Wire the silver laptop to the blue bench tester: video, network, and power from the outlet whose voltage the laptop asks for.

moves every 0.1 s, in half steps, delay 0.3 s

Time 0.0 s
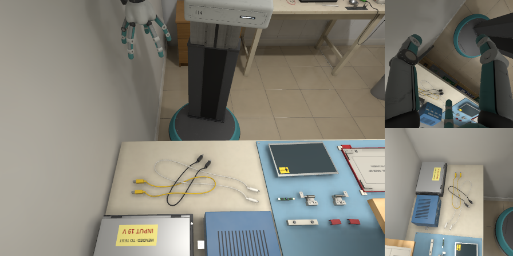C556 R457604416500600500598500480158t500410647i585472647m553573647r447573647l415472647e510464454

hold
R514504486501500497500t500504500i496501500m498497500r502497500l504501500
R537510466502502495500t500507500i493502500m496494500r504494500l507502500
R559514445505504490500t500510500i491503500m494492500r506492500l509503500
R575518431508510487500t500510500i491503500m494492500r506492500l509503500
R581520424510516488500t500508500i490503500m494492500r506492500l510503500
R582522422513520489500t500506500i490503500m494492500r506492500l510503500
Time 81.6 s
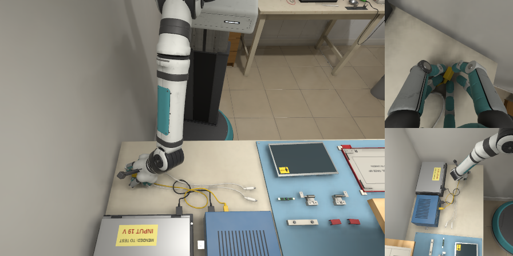C556 R448678314443582509541518590028t500478647i522493647m514519647r490518646l481492646e494544368

Rt500504498i493502497m497496497r502495498l504503498
Rt500507496i488504495m494492494r505491495l509505496
Rt500509494i484505492m492488491r508487492l514506493
Rt500506497i490503495m495493496r504492496l509504496
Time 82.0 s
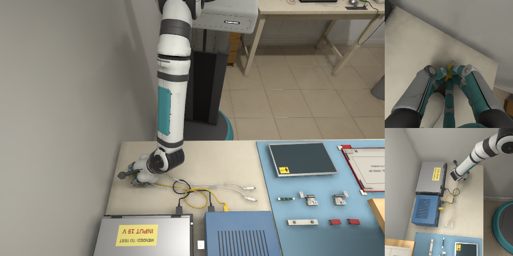C556 R448678314443582509541518590013t500486647i517495647m508512648r492513647l485493646e494544368

Rl508504496
Rm496496497
hold
hold
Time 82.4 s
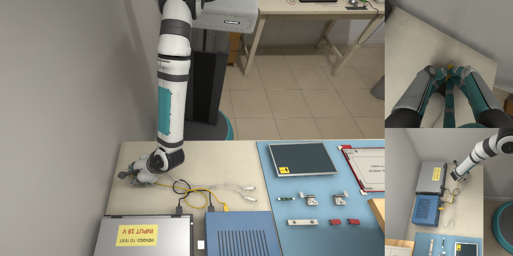C556 R448678314443582509541518589009t500487647i513496646m507508645r494512646l487494647e494544368

R499498503
R499496503
R499494503
R499490503
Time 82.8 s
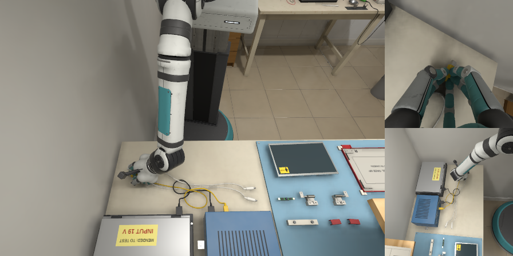C556 R448678314443582509541518590009t500487647i513496646m507508645r494512647l487494647e494544368

R499484503t500506497i492502496m496495497r504491495l509505495
R499480503t500507496i492502496m496493496r504490494l510505494
R499472503t500506497i494502497m497494497r503491495l508505495
R499466503i494502497
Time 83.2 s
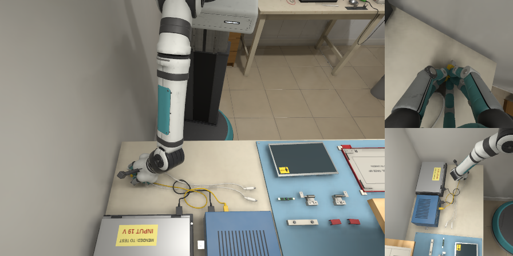C556 R448677314443582510541518590008t500488647i511497645m506509645r494512647l487494647e494543368

R499464503
R499466503
R499478503
hold
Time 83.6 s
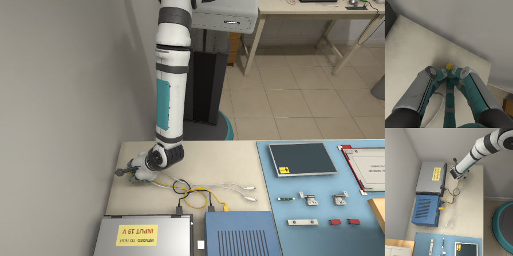C556 R448672314443582509541518590006t500489646i509497645m505509645r496511646l488494646e494538368

hold
hold
R514488493501472504500
R528480484505444507500
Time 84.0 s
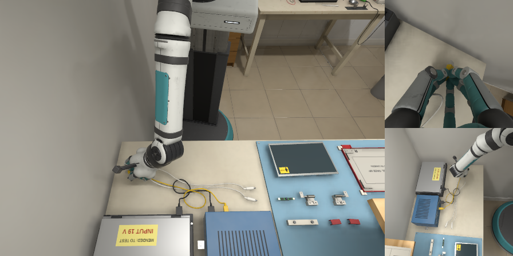C556 R448667314443582509541518590006t500489646i509497645m505509645r496511646l488494646e494534369

R534478482505432507500
R532484482506430506500t500506496i493502496m497493496r503491495l509505495
R530490483509430507500t500507496i492502495m496492495r504490494l510506494
R529494481510430509500t500508495i491503494m495491494r504489493l511506493
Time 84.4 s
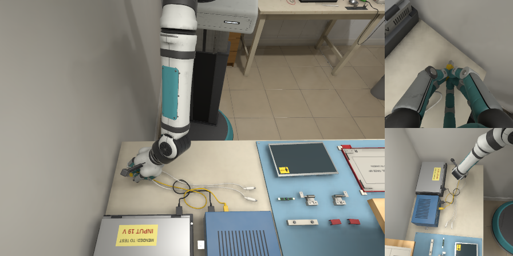C556 R452665311440580496515517597006t500489646i509497645m504509645r496511646l488494646e496530369

R529494481512432515500r504489494
R530496483511432519500t500507496i492503495
R529498481509434526500
R527500482507438531500
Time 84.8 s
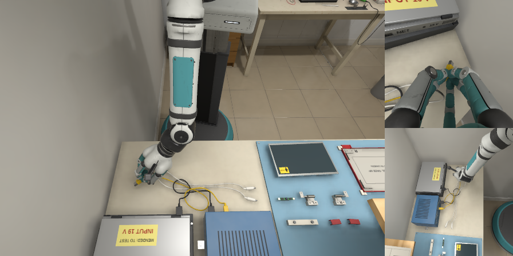C556 R459663306444577470464509593005t500490645i508497644m505509645r496511646l488494646e499524371

R527504482503440537500
R528508484495440540500
R531512480486440539500
R532516476482444534500
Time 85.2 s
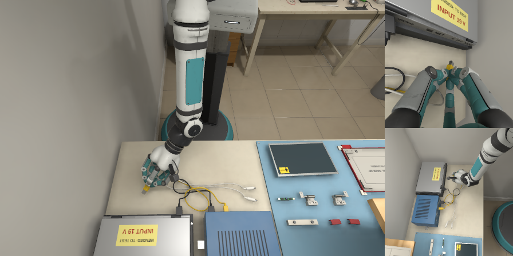C556 R465663301447568450425491566005t500489646i508497644m506508645r495511646l488494646e501524371

R526522472482458526500
R516522469485474516500
R505514479492486507500
Rt500506497i493503497m495493496r504490495l510505495
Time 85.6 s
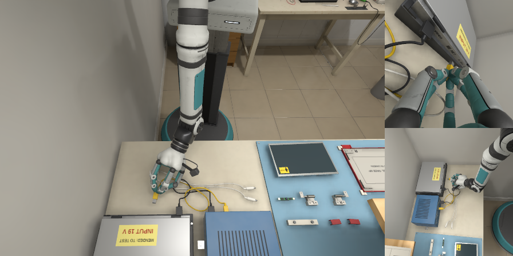C556 R472665296458550424410472532005t500489646i509497644m506508645r495511646l488494646e501534368

Rt500505497i494502497m496494496r503491495l508505495
R499496503i495502497m496495496
Rt500505497r503491495l508504495
hold
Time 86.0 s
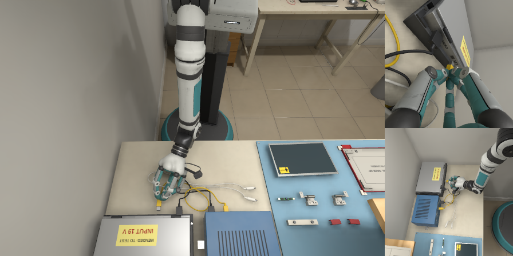C556 R474668292462543418409469526006t500489646i509497645m506508645r495511646l488494646e500542367

R499500496501500497500
R497500486504498492500
R496500484504496492500
R497498492502498495500
Ri494502497
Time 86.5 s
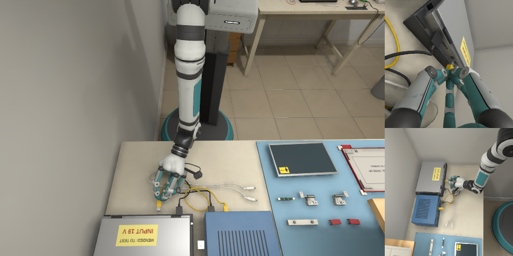C556 R474668291463545418408470525006t500489646i509497645m506508645r495511646l488494646e500542367

R499498503
hold
hold
R499498503
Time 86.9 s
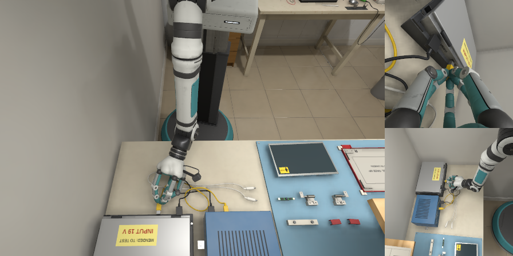C556 R474668289466547419407472524006t500489646i509497645m506508645r495511646l488494646e499541367

hold
R498498501
R499498498
R499498496
R500498494
R500498494
R500496494
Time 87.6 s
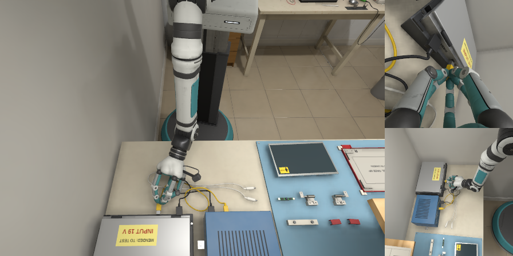C556 R474669288465547419407472524006t500489646i509497645m506508645r495511646l488494646e498541367

hold
Rt500504498i496502498m497496497r502493496l506504496
Ri497501498m497496498r502493497l506504497
R498498501t500503498m497497498r501494497l505504497
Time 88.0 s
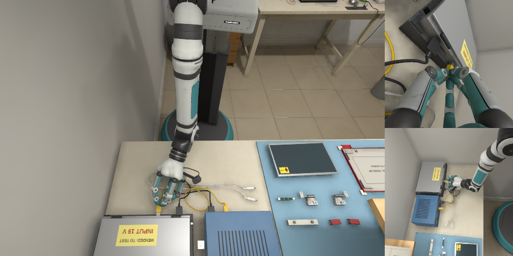C556 R474669287465547419407472524006t500489646i509497645m506508645r495511646l488494646e499541367

hold
R499498496t500504498i496502498m496495497r503492496l507504496
R499498492t500505497i494502497m496494496r503491495l508504495
R499498492t500506497i493503496m495493495r504490494l510505494
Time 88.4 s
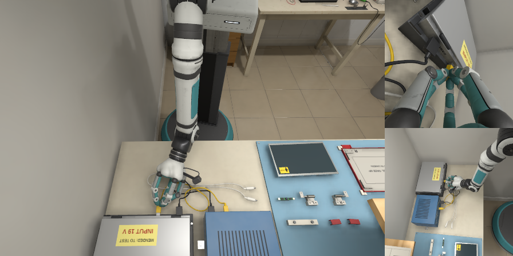C556 R474668287465547419407472524007t500489646i510497645m507508646r495512647l488494646e499541367

Rt500507497i492503496m494492495r505489494l511505494
Rt500508496i491503495m493491494r506488493l512506493
R499498503
hold
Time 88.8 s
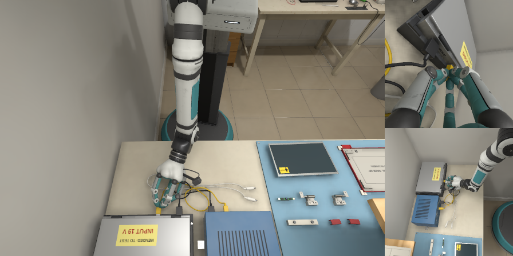C556 R474669286465547419407472524006t500489646i509497645m506508645r495512646l488494646e499542367

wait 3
R499496496t500505497i494502497m496495496r503491495l508504495
R497496492
R499496492m495494496r504490495l509505495
Rt500506496i492503495m495493495r505489494l510505494
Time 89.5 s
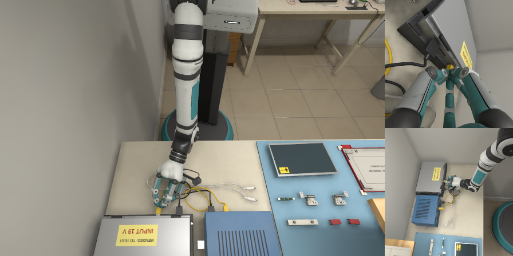C556 R474669286465547419407472524006t500490646i509497645m506508646r495511646l488495646e499542367

R498496494t500507496i491503494m494492494r506488493l512505493
Rm494491494
hold
R499494498497496497500t500502497i497501497m498497496r502493495l506504495
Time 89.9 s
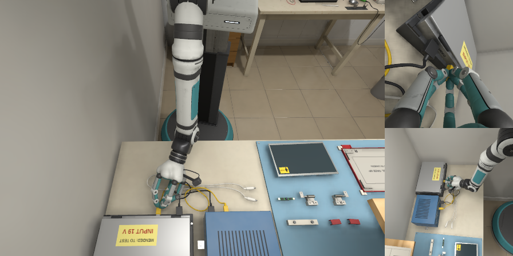C556 R474669285465548419407472524006t500490646i509497645m506508646r495512647l488495646e499542367

R498492501495492491500t500492500i508498501m504506500r495502499l495500499
R496492501495488485500t500486501i515495502m509512501r491509500l488498500
R494492502493486481500t500487502i514496503m509512502r491509501l488497501
R496494506493484479500i510497502r492509501l489497501
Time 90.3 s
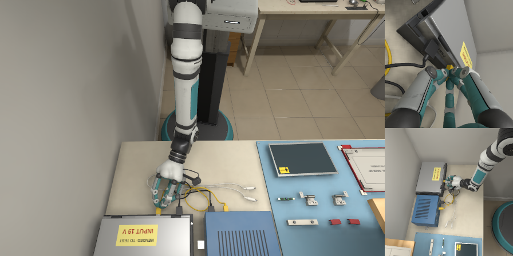C556 R474668285468547418406474522007t500489645i509497644m506508645r494512646l487494646e498542367

R495494508493484479500m503504501r496504501l495499501
R494498506494484479500t500499500r499501500l499500500
R493504505494484479500
R491510505494486483500
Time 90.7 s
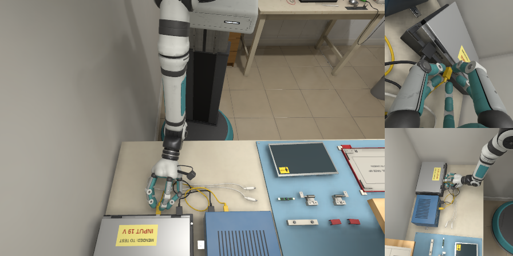C556 R474667285483547413402488513035t500475647i524492647m515520646r485521647l475492646e492540368

R491514505495490487500
R494514502497494492500
R496512501t500502500i497501500m499499500r501499500l501500500
R497504499t500506500i494502500m497496500r503496500l505501500
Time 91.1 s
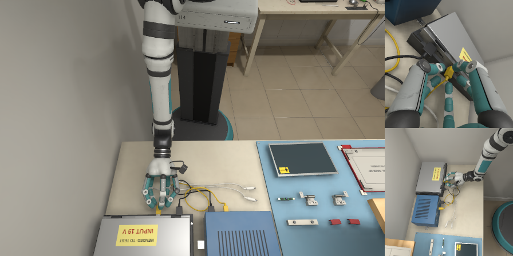C556 R473669286498545410400502503036t500474647i525492647m515521647r484522647l475492646e483542370

R497500499t500509500i491503500m495493500r505493500l508503500
Rt500511500i490503499m493491500r506491500l510504500
Rt500506500i494502499m495493500r507491500l511504500
R501498502t500506499i499501499r504495499l505502499
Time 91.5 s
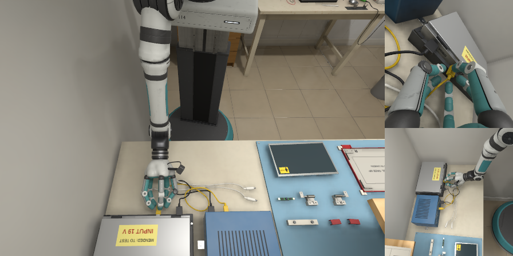C556 R472671285501544410400504501030t500478647i521493647m514519647r486520647l477492647e481546371

Rt500501499i500500499m500499499r504495499l506502499
Rr501499499l506502499
hold
Rl506502499
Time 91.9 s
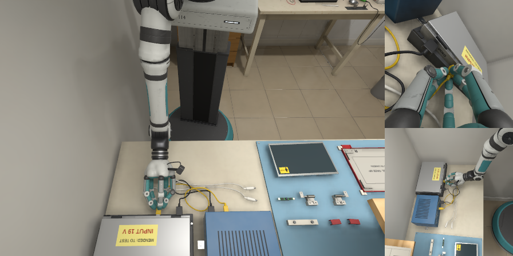C556 R472671285501544410400504501014t500486647i516495647m509514648r491512647l486496647e481546371

Rl507502501
Rl508502502
Rt500504498i494502497m496494497r504494497l507502495
Rt500510495i486504492m491487492r508488492l515505487
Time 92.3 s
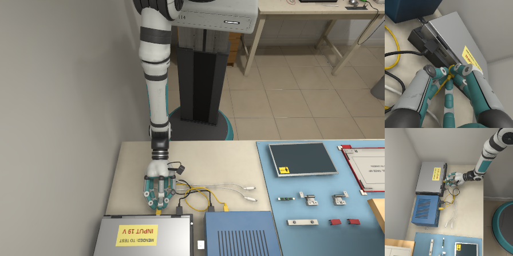C556 R472671285501544410400504501015t500485647i517495647m510514647r492512647l489497648e481546370

Rt500514492i479506487m486481486r512482487l522507481
Rt500514492i478507487m487481486r512482487
Rr512483487
hold
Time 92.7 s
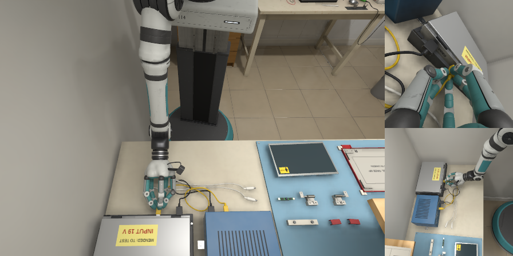C556 R472671285501544410400504501011t500487646i517495646m509513647r493510646l491497648e481546370

hold
R499498498t500521486i470509477m482475477r517477478l530510474
R500498494t500525482i465511471m479470471r520473472l534512467
R499496492i464511470m479470470l534511467
R500496487
R498496484
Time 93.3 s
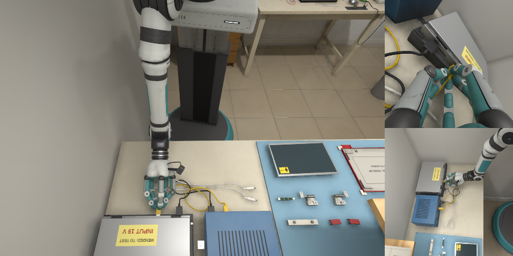C556 R472671285501544410400504501007t500488646i516495647m508513646r494506644l493497647e481546370

R498496482t500524482
R499494479
R498494477
R499494475
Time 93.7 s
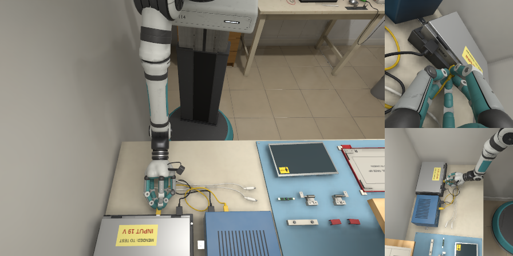C556 R473671285501544410400505501006t500489645i516495647m506512646r494506644l493497646e481546370

R499494475
R499494473
R500492470
hold
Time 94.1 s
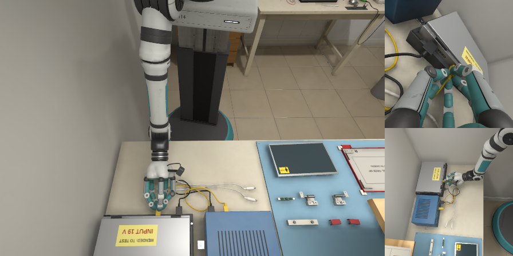C556 R472671284501544410400505501006t500489645i516495647m506512646r494506644l493497646e481547370

hold
R500492487
R499492503
R500492506
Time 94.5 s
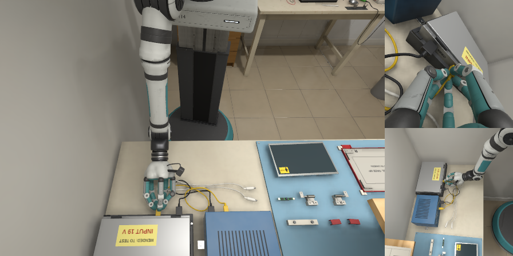C556 R472671284501545411400505501006t500489645i516495646m506512646r494506644l493497646e482547370

R500494506i465511471m482470471l533512468
Rt500516489i473508480m487477481r514483483l524509479
R499494503t500499497i492502494m499494494r502500496l502501494
R499494504t500488501i506497500m508506500r493512502l486496500
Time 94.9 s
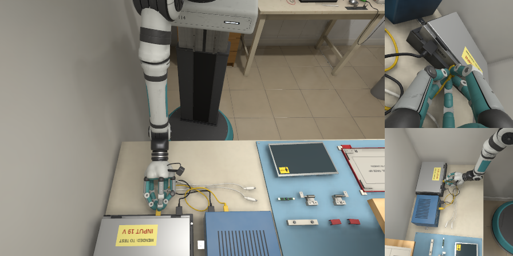C556 R473671284501544410400505501006t500489645i516496646m506513646r494506644l493497646e481546370

Rt500486502i509496501m510508501r491515503l483496501
R499494509t500487503i511496502m510508502r491516504l482495502
R498496507t500495501i505498501m505505501r495507502l490498501
R498496507m501501500r499502500l498500500
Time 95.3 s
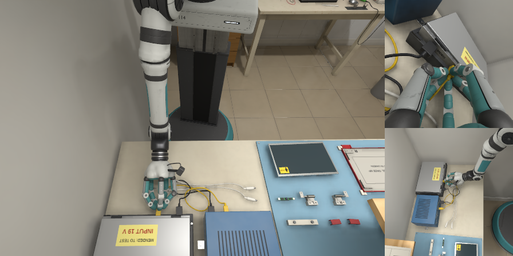C556 R473670284501544410400504501017t500482645i517495645m509515645r491511644l486495645e481546370

R499494509t500501500r501499500
R500490513m499499500l502500500
R501486515
R501482521
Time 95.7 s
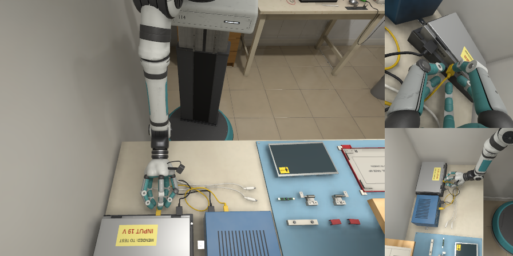C556 R472670286501544410400504501036t500474647i524492647m516521646r485521647l474492646e481545371

R500476530
R501470538l501501500
R504464541
R514448540504494499500
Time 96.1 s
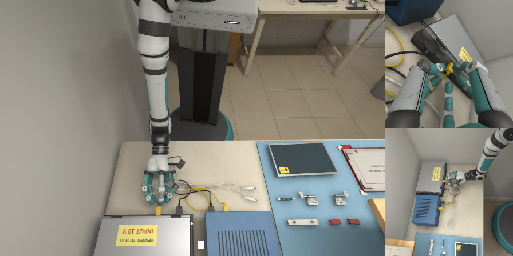C556 R473667289501544410400504501034t500475647i524492647m515520646r485521647l475492647e481542371

R530432532511486496500
R560434519521470494500
R586448507528456496500
R599468503531448504500
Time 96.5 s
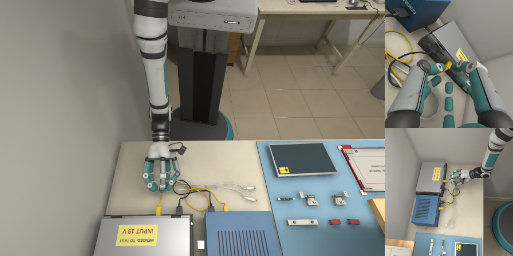C556 R475658297504546411400505499034t500475647i524492647m515520646r485521647l476492647e480532373

R603486501531444510500
R600498500526444512500
R597506499520442514500
R596512500514440510500
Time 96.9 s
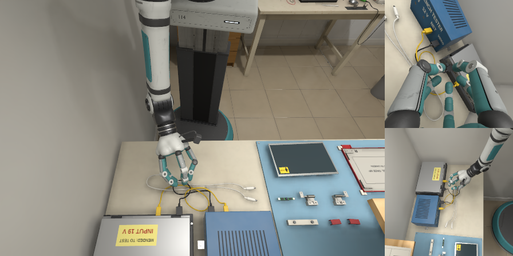C556 R494649300529563428405508468034t500475647i524492647m515520646r485521647l476493647e484515378

R596516500511438502500
R596526500511436496500
R594534500512434493500
R585544501514438497500
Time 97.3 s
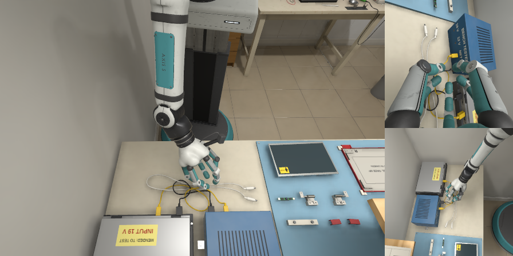C556 R516651300549574454426507433034t500475647i524492647m515520646r485521647l476493647e493513376

R577550502513444500500
R558550502510458503500
R539548503505472502500
R520528503503486501500
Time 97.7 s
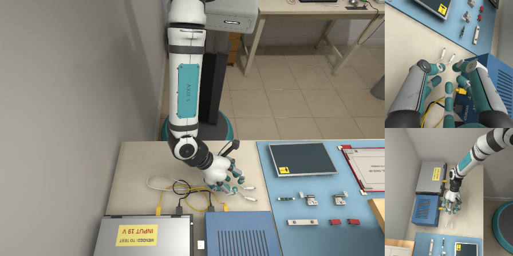C556 R536660300565575488464516408034t500475647i524492647m515520646r485520647l476493647e500528370

hold
hold
hold
R518506502
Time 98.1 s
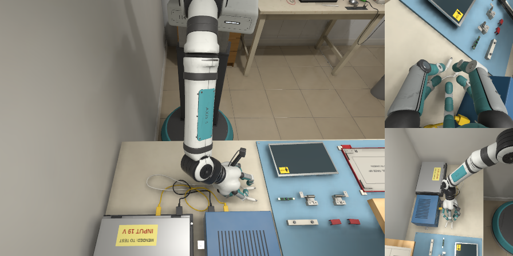C556 R544668301564577504481520404034t500475647i524492647m515520646r485521647l476493647e506543366

R537514504
R547518506
R543518506
R525522504
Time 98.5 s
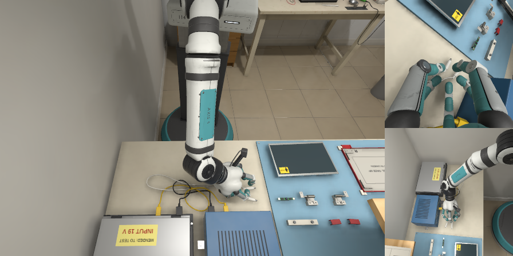C556 R547669301564577503481520404034t500475647i524492647m515520646r485521647l476493647e506544366

R507526502
R494522502
R491516503
R490510502
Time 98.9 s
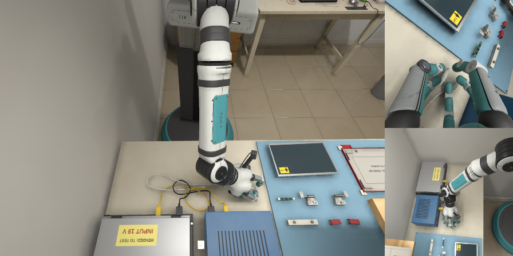C556 R554674301564577503481520404034t500475647i524492647m515520646r485521647l476493647e511548366

R491510503
R492506503r496501502
Rt500502500i498501500m499499500r496500502l497502502
Rt500506500i495502500m497496500r498497502l500503502
